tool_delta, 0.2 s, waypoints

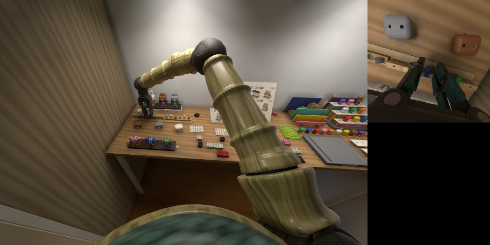R -259 553 722, 1 100 0, -100 1 8, 28. Base. Head -16 41. Camera 1376, 0 66 75, 100 0 0

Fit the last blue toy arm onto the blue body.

R500501508500500500472 B500500500 E501500
